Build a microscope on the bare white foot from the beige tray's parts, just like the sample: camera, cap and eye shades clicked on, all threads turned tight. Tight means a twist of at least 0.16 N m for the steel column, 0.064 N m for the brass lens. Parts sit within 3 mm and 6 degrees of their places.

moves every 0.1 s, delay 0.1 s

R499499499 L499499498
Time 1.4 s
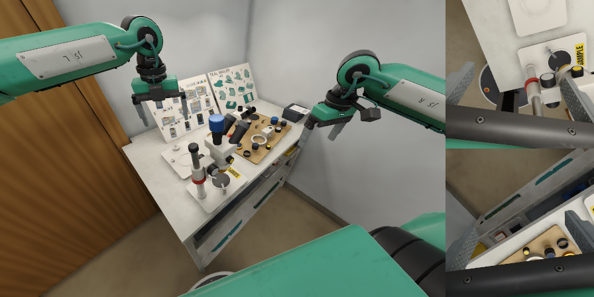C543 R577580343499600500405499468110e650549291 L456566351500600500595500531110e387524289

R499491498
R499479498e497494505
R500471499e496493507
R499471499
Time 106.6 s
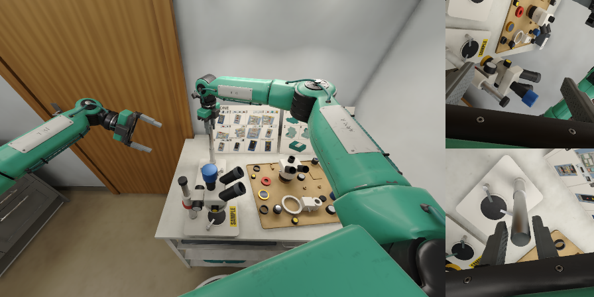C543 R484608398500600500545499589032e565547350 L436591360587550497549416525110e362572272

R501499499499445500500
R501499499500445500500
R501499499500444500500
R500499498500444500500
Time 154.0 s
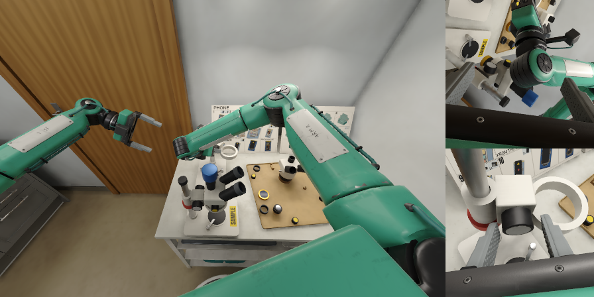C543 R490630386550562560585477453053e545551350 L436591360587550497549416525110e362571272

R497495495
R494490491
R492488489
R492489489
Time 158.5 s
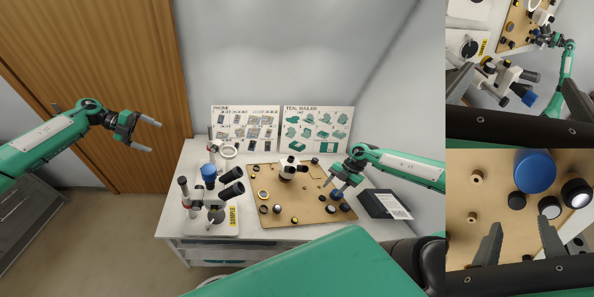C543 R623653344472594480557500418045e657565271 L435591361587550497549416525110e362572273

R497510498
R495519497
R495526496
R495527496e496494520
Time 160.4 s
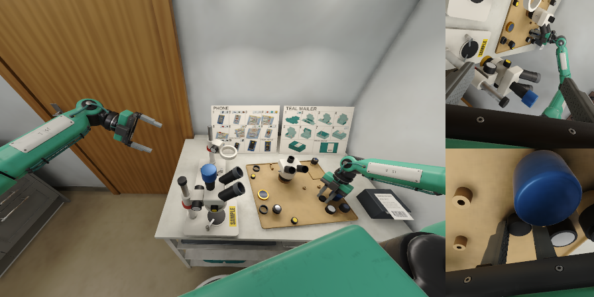C543 R621669343472594481557500418029e655563280 L435592361587550497549416525110e362572273

hold
hold
hold
R499485499
R495471499
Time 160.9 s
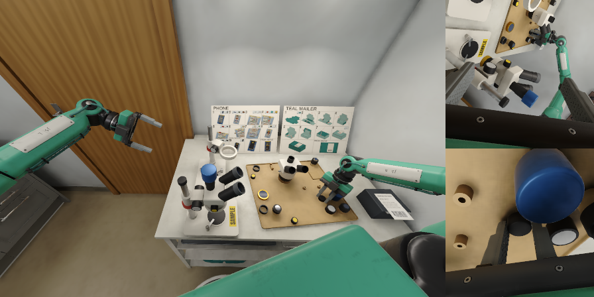C543 R620669343472594481557500418029e655563280 L435592361587550497549416525110e362572273

R482465499500501500500
R469465499500502500500
R460466500500503500500
R456468500500503500500
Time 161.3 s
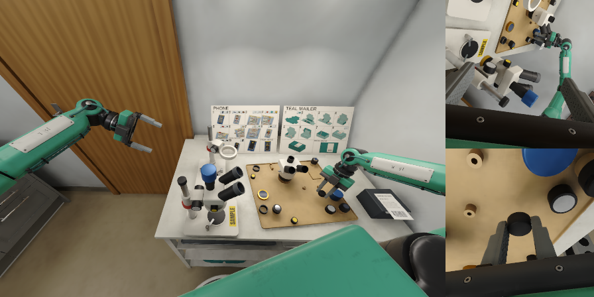C543 R613656343472594481556500417029e657563274 L435592361587550497549416525110e362572273

R455469501500503500500
R454469502500503500500
R454468503500503501500
R454468505500503501500
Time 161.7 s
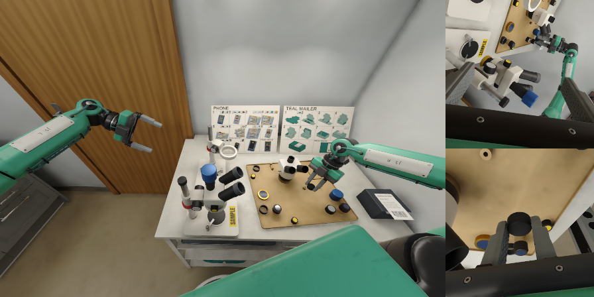C543 R595643343472594482552500415029e656562277 L435592361587550497549416525110e362572273

R454469507500504500500
R454471508500503500500
R454471511500503501500
R456471514500503501500
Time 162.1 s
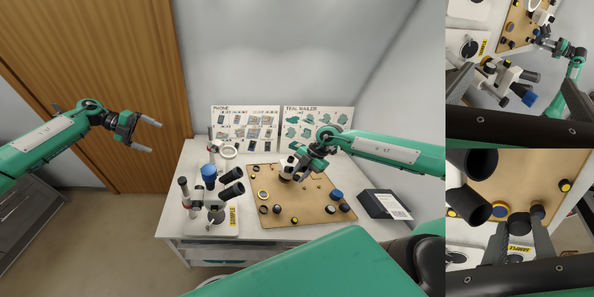C543 R575630346471594484548500412029e653561287 L436592361587550497549417525110e362572273

R456471515500503500500
R456471516500503500500
R456471517501503501500
R456472517501503501500
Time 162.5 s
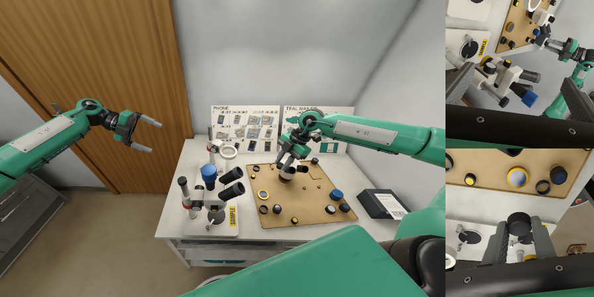C543 R557618352470594485544499410029e646558302 L436592361587550497549417525110e362572272

R456473517500503500500e472486538
R456472517500504500500e469483537
R456471517e468482534
R456472517500503501500
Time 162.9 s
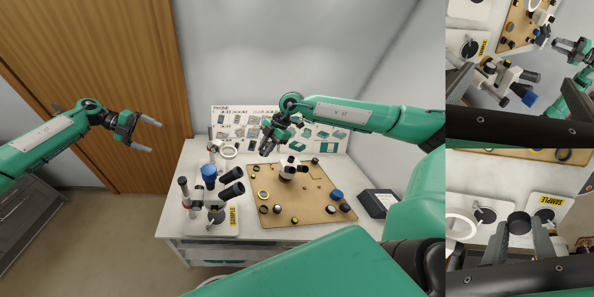C543 R538606360469594486540500408029e634551318 L436591361587550497549417525110e362571272

R456474519501504501500
R457476521501504500500
R457479524500503500500
R456482526500503500500
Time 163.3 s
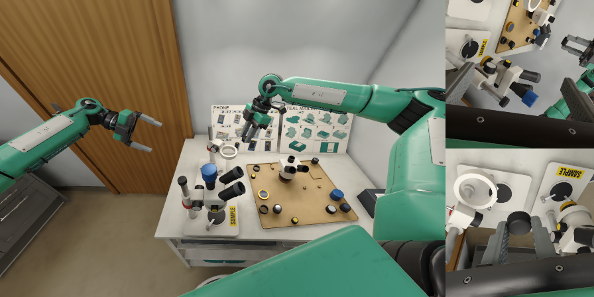C543 R520595368469594488535500406029e619545330 L436591361587550497549416525110e362571272

R457487529501503501500
R459491532501503501500
R461495534500503500500
R461498536500504500500e449497519
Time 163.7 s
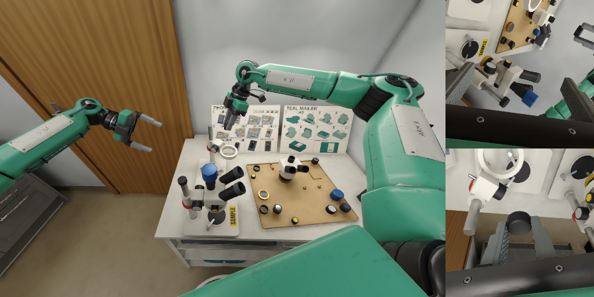C543 R501589381468594489531500405029e601541341 L436591361587550497549416525110e362571272

R463502535501504500500
R468506532
R479516521501502501500
R491523510
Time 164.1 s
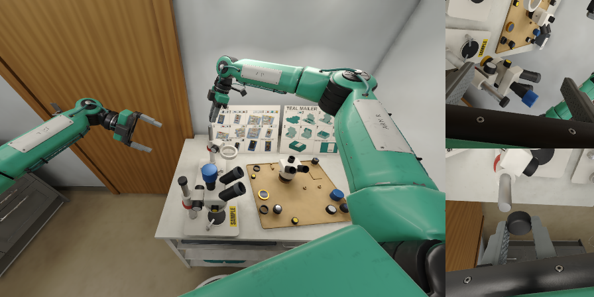C543 R485590395468594490527499404029e580541347 L436591360587550497549416525110e362571272

R500517503
hold
hold
hold
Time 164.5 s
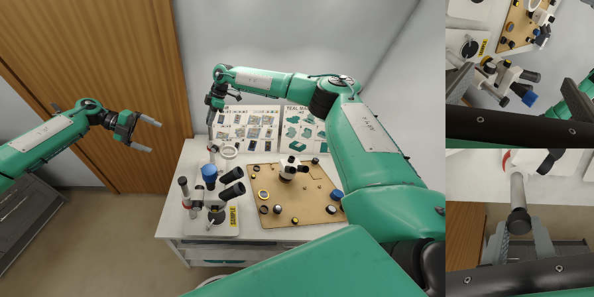C543 R483596398466594491526500403029e577544348 L436591360587550497549416525110e362571272

R501502498
R501504498
R501505498
R501504499
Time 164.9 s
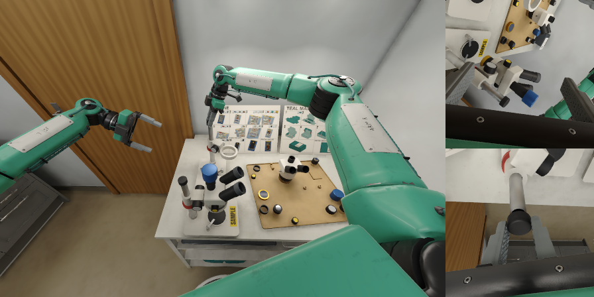C543 R483598398467594491526500403029e577545348 L436591360587550497549416525110e362571272

R501505499
R501505499
hold
R500502498
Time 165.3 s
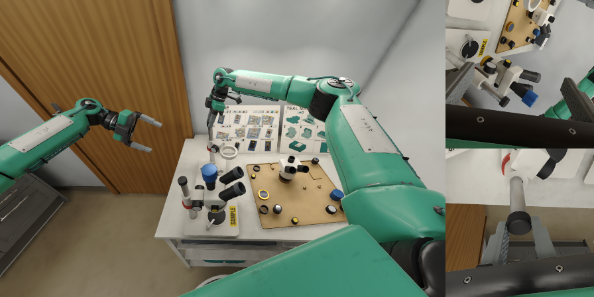C543 R483600398467594491526500403029e578546349 L436591360587550497549416525110e362571272

hold
hold
R500504498
R500508498
